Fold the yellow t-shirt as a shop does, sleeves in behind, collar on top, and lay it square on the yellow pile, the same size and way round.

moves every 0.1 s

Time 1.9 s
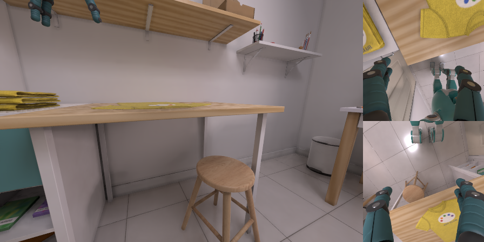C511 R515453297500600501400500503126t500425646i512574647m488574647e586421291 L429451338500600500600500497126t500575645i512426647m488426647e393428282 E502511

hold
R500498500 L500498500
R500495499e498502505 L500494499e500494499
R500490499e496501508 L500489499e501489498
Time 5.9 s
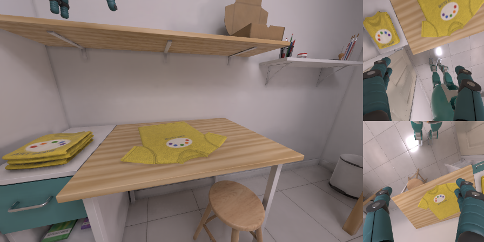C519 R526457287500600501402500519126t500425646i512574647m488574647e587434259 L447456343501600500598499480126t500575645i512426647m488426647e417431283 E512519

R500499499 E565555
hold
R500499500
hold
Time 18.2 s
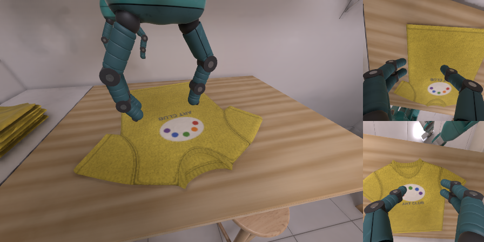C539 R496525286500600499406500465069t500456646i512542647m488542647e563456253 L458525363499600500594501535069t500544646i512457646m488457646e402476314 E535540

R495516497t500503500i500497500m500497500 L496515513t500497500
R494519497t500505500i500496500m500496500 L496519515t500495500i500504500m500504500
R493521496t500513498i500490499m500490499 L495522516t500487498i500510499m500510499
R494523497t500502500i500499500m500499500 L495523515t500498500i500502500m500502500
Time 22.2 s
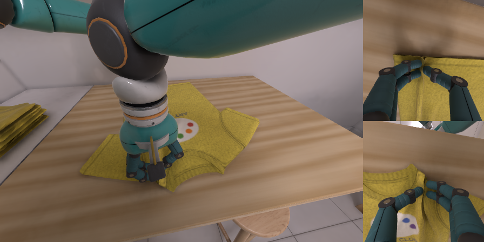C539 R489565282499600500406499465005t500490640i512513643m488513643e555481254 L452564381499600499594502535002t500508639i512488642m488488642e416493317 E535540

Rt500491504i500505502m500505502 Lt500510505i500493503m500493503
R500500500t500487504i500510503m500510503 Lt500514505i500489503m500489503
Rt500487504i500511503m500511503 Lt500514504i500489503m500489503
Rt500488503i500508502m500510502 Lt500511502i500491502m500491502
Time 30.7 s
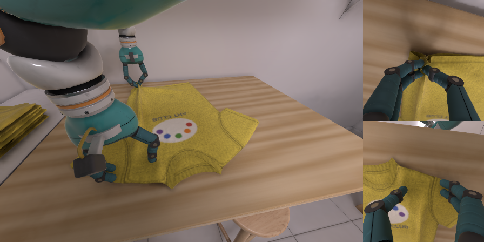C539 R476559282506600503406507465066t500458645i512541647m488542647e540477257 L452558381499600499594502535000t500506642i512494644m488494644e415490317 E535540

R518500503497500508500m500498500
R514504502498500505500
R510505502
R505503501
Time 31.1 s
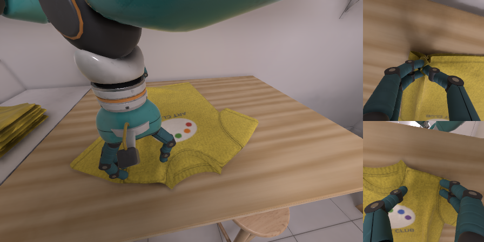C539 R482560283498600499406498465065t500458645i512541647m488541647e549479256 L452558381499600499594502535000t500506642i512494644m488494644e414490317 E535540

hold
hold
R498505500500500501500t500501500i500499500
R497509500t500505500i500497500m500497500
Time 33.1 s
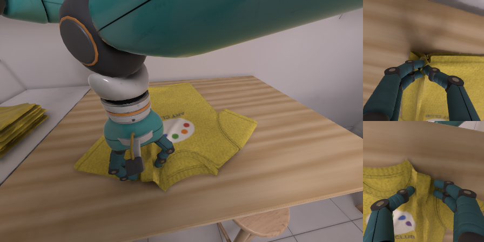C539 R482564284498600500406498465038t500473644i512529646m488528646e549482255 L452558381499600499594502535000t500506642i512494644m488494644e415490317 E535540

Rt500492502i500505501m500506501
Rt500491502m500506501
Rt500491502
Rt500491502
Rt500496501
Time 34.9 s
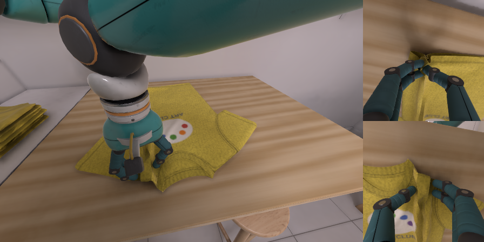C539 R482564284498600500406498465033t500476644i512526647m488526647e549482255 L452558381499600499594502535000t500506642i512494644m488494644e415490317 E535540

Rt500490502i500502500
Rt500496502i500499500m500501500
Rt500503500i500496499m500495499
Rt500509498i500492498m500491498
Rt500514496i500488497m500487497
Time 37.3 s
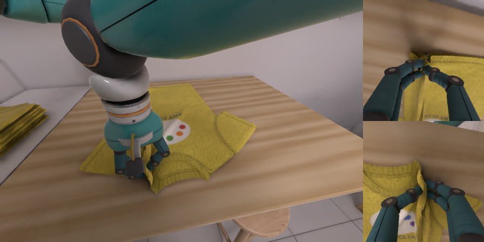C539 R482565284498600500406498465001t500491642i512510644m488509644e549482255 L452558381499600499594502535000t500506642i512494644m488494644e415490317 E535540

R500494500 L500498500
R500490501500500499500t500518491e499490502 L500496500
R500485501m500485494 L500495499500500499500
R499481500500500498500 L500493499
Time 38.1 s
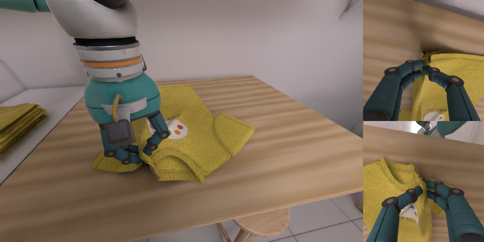C539 R483549283500600501407500464001t500491643i512509645m488509645e551473256 L453549379500600500593500536000t500506642i512494644m488494644e411487317 E535540

R511477495i500485493 L503478493
R513477494499498500500 L503478492500498500500
R514479494499498500500 L504478491500498500500
R514481494500498500500e515484497 L505480490500498500500
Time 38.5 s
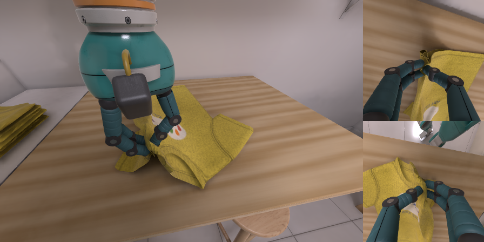C539 R489540281500600500408500462001t500491643i512509645m488509645e558467255 L454539375500600500592500538000t500506642i512494644m488494644e408483316 E535540

R514482494500498500500 L505482491500498500500e496496499
R515483494500497499500m500483492 L505485490499497500500
R516485494500496499500 L505486489499497500500
R518486493500496500500 L506486488500497500500
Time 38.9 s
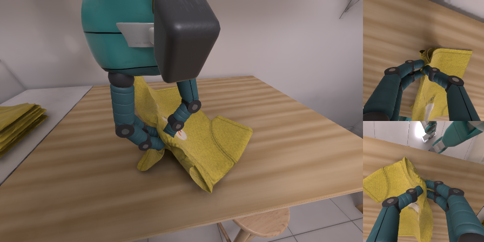C539 R496532278500600500410500457001t500491643i512509645m488509645e565461253 L456533371500600500591500542000t500506642i512494644m488494644e406481316 E535540

R519486492500497500500 L507486487500496500500
R520486492499497500500 L509487486500496500500
R521487492499497500500 L509487486500497500500
R522489491500497500500 L509488486499497500500
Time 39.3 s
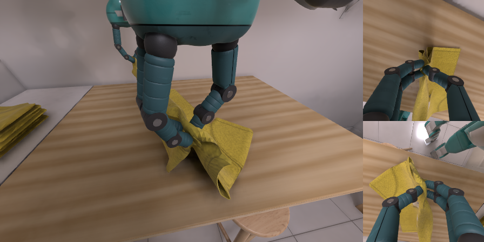C539 R505526274500600500412500453001t500491643i512509645m488509645e574457249 L460527365500600500588500547000t500506642i512494644m488494644e404478315 E535540

R521491491500497500500i500484493 L509490486499497500500
R519493492500497500500 L508492487500497500500
R516494494500497499500 L506494489500498500500
R512496496 L505496491500498500500
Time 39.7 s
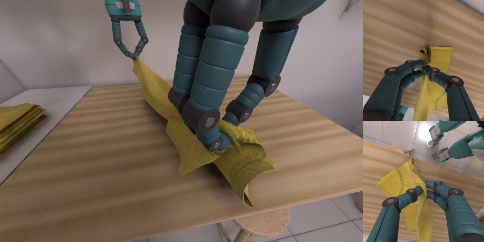C539 R512523271500600500414500449000t500491643i512509645m488509645e582455245 L463523359500600500586500550000t500506642i512494644m488494644e404477315 E535540

R508498497 L504497494
R505499498
hold
hold
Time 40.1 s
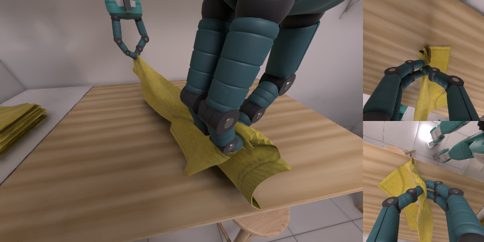C539 R514523271500600500414500449000t500491643i512509645m488509645e584455243 L464523358500600500586500551000t500506642i512494644m488494644e404477315 E535540

hold
hold
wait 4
R506498497500498500500 L503498495500499500500
R512496493500497501500 L506496489500497500500
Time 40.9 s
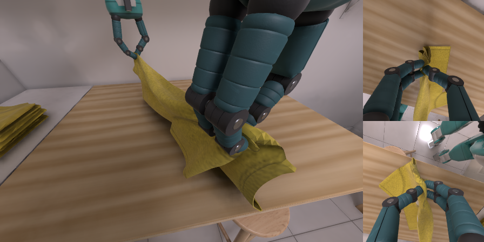C539 R516522270500600500415500448000t500491643i512509645m488509645e585455242 L465522357500600500585500552000t500506642i512494644m488494644e404477315 E535540

R521493489500496501500 L509493482500496500500
R528491486500495500500e524491479 L511491477500495500500e497490500
R532490484500494499500e526490474 L513490473500494500500e498488500
R533490484500493500500e527492471 L513489471499493500500
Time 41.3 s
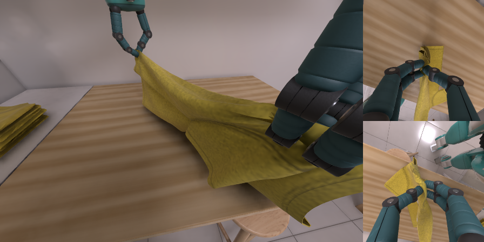C539 R528518264500600500419500441000t500492643i512509645m488509645e595452234 L470519346500600501581500559000t500506642i512494644m488494644e403474315 E535540

R534490484500493500500t500519490 L514489470499493500500
R535490484499494500500 L515490470500494500500e503490502
R535489485500493499500 L516489470500493499500e504487503
R534490486500493499500 L515489469499493500500e507492504
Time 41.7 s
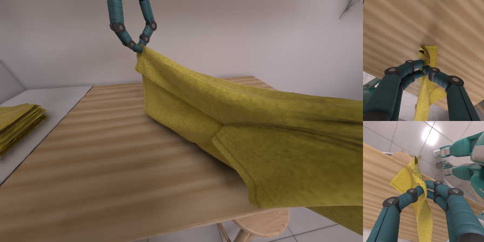C539 R543514257500600500426500433000t500492643i512509645m488509645e606449219 L477514333500600501574499567000t500506642i512494644m488494644e404470316 E535540

R534491486499493500500 L515492468499493500500e509492505
R535489487500493500500 L516489468500493500500e510490505
R534491486500493500500 L515491468499493500500
R531492488500493499500 L514491470499493500500e514494506
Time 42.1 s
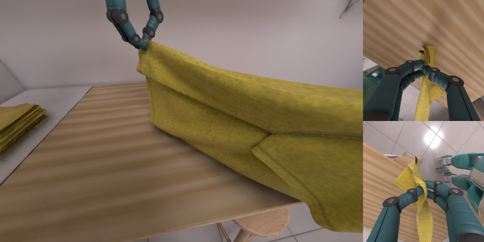C539 R558510251500600500433500426000t500493643i512509645m488509645e614448202 L483510319500600500567500574000t500506642i512494644m488494644e409467319 E535540

R524494491500495499500 L511494477499494500500e511490505
R517495494500497500500 L508496485500496500500e508492503
Rt500518490 L504498492
R502499500
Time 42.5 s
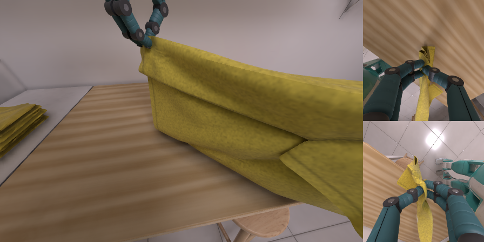C539 R564508249500600500436500423000t500493643i512508645m488509645e616447194 L486508313500600500563500577000t500506642i512494644m488494644e413465320 E535540

hold
hold
hold
B500499502
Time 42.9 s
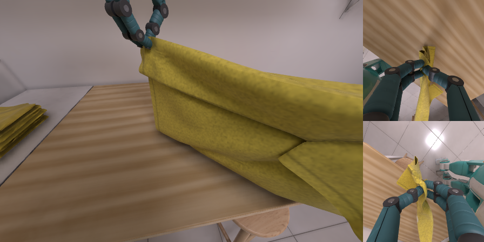C539 R564508249500600500436500423000t500493643i512508645m488509645e616447194 L486508313500600500563500577000t500506642i512494644m488494644e413465320 E535540

B500498509
B499496521
B499494533
B499492543
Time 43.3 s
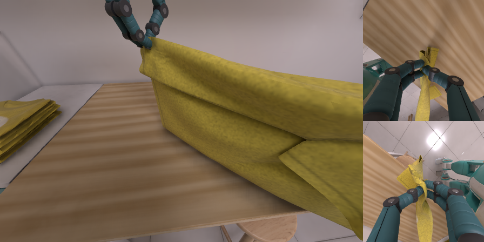C539 R564508249500600500436500423000t500493643i512508645m488509645e615447192 L486508313500600500563500577000t500506642i512494644m488494644e415465322 E535540

B499490552
R501500500m500483492 B499488561
B499486567
B499486572
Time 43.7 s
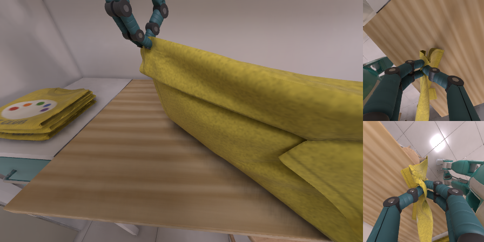C539 R564508249500600500436500423000t500493643i512508645m488509645e615447191 L486508313500600500563500577000t500506642i512494644m488494644e416465323 E535540

Ri500485493 B499485576
Rt500518490 B499485578
B499485577
B499485575
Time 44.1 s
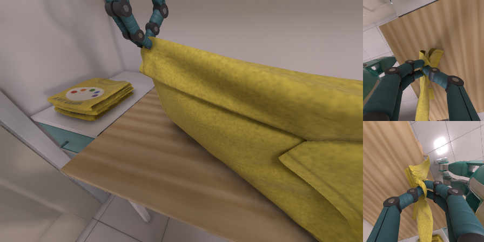C539 R564508249500600500436500423000t500494643i512508645m488508645e615447191 L486508313500600500563500577000t500506642i512494644m488494644e416465323 E535540

B499486572
B499487567
B499489559
B499490551
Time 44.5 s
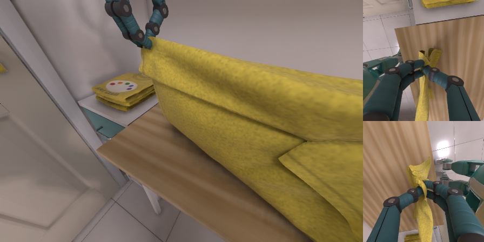C539 R564508249500600500436500423000t500494643i512508645m488508645e615447192 L486508313500600500563500577000t500506642i512494644m488494644e415465322 E535540

B500492542
B500494531
Ri500485493 B499496519
B499498508
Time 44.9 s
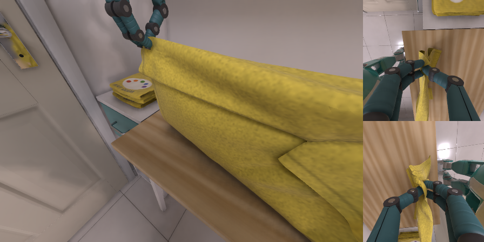C539 R564508249500600500436500423000t500494643i512507645m488508645e616447194 L486508313500600500563500577000t500506642i512494644m488494644e413465320 E535540

hold
R500500500500499500500
Rm500483492
R500500500
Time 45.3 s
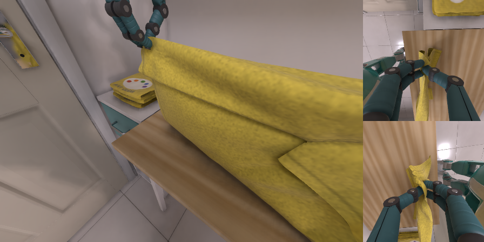C539 R564508249500600500437500422000t500494643i512507645m488508645e616447194 L486508313500600500563500577000t500506642i512494644m488494644e413465320 E535540

hold
hold
hold
hold
Rt500518490
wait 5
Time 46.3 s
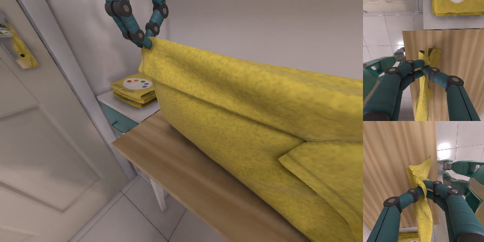C539 R564508249500600500437500422000t500494643i512507645m488508645e616447194 L486508313500600500563500577000t500506642i512494644m488494644e413465320 E535540

R501495499 L500495499
R501489499 L500489498
R502482498500499500500 L500482496500499500500
R503477497 L500477494500498500500e502483500
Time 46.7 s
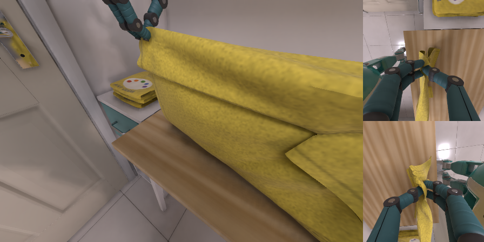C539 R565504249500600500437500422000t500494643i512507645m488508645e616445193 L486504312500600500563500578000t500506642i512494644m488494644e414463320 E535540

R503474497500499500500 L500473494500498500500e501478499
R502473496500498500500 L499472493e502479498
R502472496 L499472492500499500500e501478497
R503472496500499500500 L499473492499498500500e502478497
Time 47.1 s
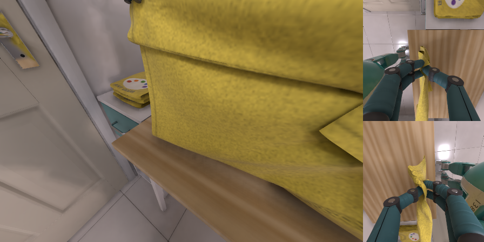C539 R566492247500600500439500421000t500494643i512507645m488508645e615440189 L486492309500600501562499579000t500506642i512494644m488494644e414453319 E535540

R503473495499499500500 L499473492499498500500e502480497
R503473495499498500500 L499473491500498500500e502479496
R502472495 L499472491e503481496
R502473494500498500500 L499473490500499500500e503480495
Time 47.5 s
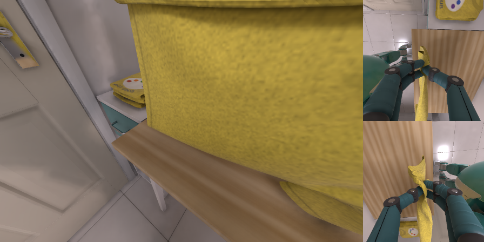C539 R567480245500600500440499420000t500494643i512507645m488508645e613435187 L486480305500600500559500580000t500506642i512494644m488494644e415444318 E535540

R502474494 L499475490500498500500e502481495
R501477494500499500500 L498477490e503485496
R501482495500499500500 L499482492e503490498
R501488497 L500487495499499500500
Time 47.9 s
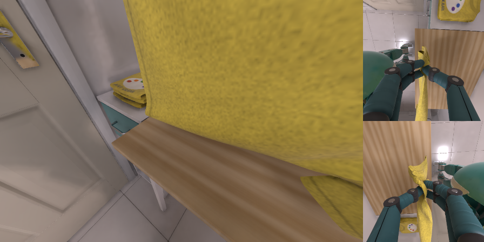C539 R568470243500600500442500418000t500494643i512507645m488508645e612431185 L485470301500600501558499581000t500506642i512494644m488494644e416437316 E535540

R501494499 L500494498
R500498500 L500498499500500500500
hold
hold
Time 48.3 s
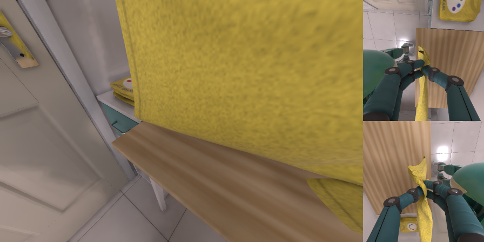C539 R568468242500600500442500418000t500494643i512507645m488508645e612431185 L485468300500600500557500582000t500506642i512494644m488494644e417437316 E535540

hold
R500500500 E493502
E472508
E440516
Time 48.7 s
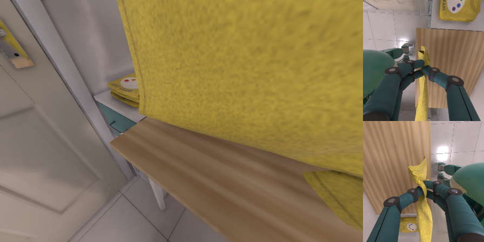C540 R567468244500600500445500417000t500494643i512507645m488508645e614431189 L482468300500600500555500584000t500506642i512494644m488494644e414436313 E533540

E407524
E383530
E374532
E382530
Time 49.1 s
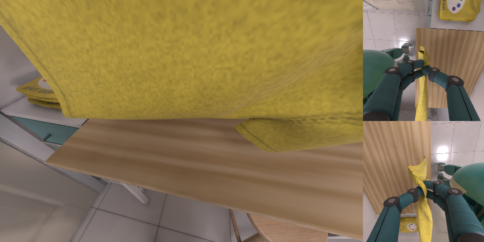C547 R553465272500600500486500401000t500494643i512507645m488508645e619428242 L453465285500600500513500599000t500506642i512494644m488494644e385434268 E508547

E405524
E440515
hold
hold
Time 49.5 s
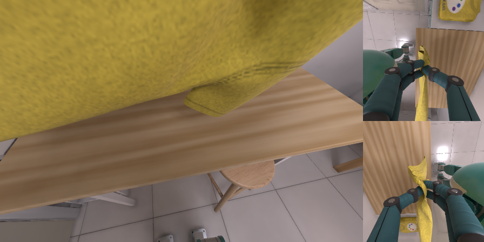C551 R536463287500600500519500402000t500494643i512507645m488508645e608426279 L437463267500600500481500598000t500506642i512494644m488494644e378432229 E489552

hold
hold
hold
hold
R501501497 L500501498
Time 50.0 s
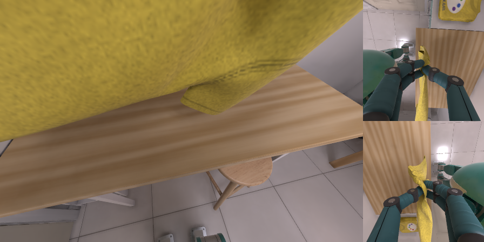C552 R535463287500600500520500402000t500494643i512507645m488508645e608426281 L436463267500600500479500598000t500506642i512494644m488494644e378432227 E488552

R502502495 L501502495
R503503492 L503503492
R503504490 L504504489
R504506488 L504506488
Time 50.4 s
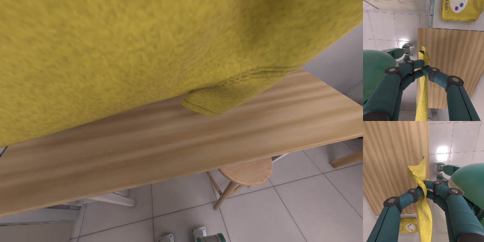C552 R536465284500600500520500402000t500494643i512507645m488508645e609426280 L438465263500600500479500598000t500506642i512494644m488494644e378432226 E488552

R505507487 L504507487
R505509487 L504509487
R504510487 L504510487
R503511489e505500495 L504511489
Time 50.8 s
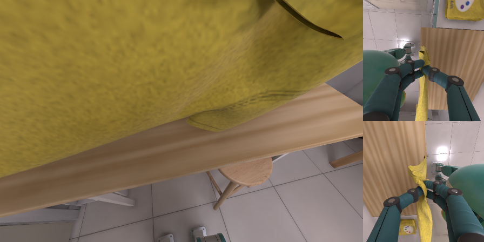C552 R538469278500600500520500402000t500494643i512507645m488508645e612427278 L439469257500600500479500598000t500506642i512494644m488494644e376432223 E488552

R502512491e504500496 L502512491
R502513494 L501513494
R501515496 L501515495
R501513497 L501513497
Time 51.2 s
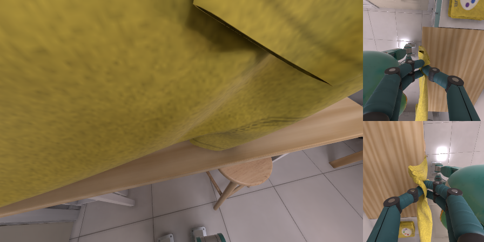C552 R539475275500600500520500402000t500494643i512507645m488508645e614428277 L440475254500600500479500598000t500506642i512494644m488494644e375434221 E488552

R500512499 L500512499
R499510504 L499510505
R498508511 L498508510
R497507516 L497508515
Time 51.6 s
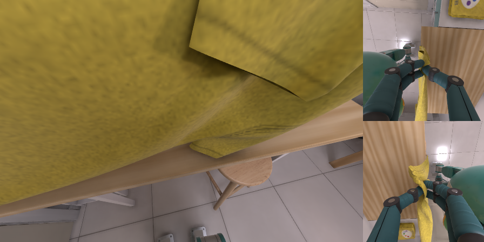C552 R538479278500600499520500402000t500494643i512507645m488508645e614430278 L439479257500600500479500598000t500506642i512494644m488494644e375436222 E488552

R496507518 L496507518
R496508517 L496508518
R496508517 L496508518
R497508518 L496508518
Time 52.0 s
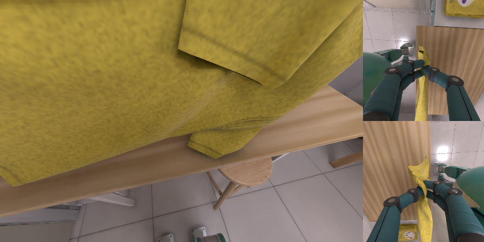C552 R537483286500600499520499402000t500494643i512507645m488508645e612433281 L438483265500600500479500598000t500506642i512494644m488494644e375439226 E488552

R497509518e496503504 L496509518
R496510518 L496510518
R495510519 L496511518
R496513519 L496513519
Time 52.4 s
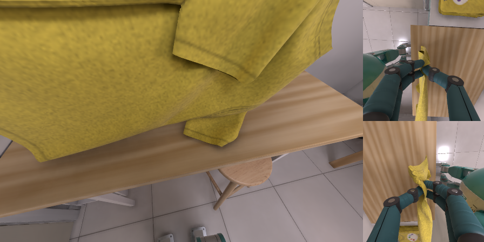C552 R535488294500600499520499402000t500494643i512507645m488508645e610436283 L436488273500600499479501598000t500506642i512494644m488494644e376442230 E488552

R496515519 L496515519
R497516517 L496515517
R497515515 L497515515
R497513513 L497513513
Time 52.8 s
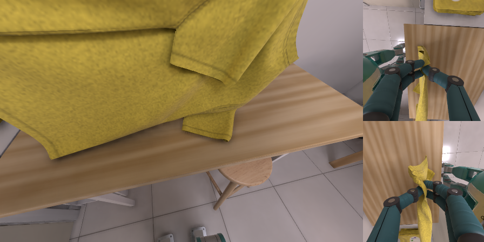C552 R534494302500600499520499402000t500494643i512507645m488508645e608440286 L434494281500600499479501598000t500506642i512494644m488494644e377446233 E488552

R498511511 L498511510
R498509508 L499508508
R499506505 L499507506
R500503503 L499504503
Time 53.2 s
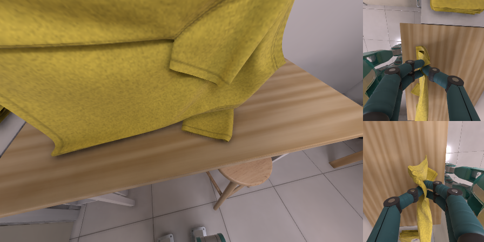C552 R533498305500600500520500402000t500494643i512507645m488508645e606442288 L434498284500600500479500598000t500506642i512494644m488494644e377448235 E488552

R500501501
hold
L500500500
hold
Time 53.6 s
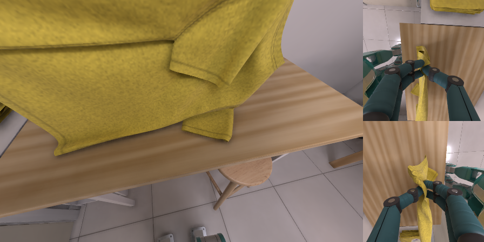C552 R533498305500600500520500402000t500494643i512507645m488508645e606442288 L434498284500600500479500598000t500506642i512494644m488494644e377449235 E488552

hold
hold
hold
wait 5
R500499500 L500499500
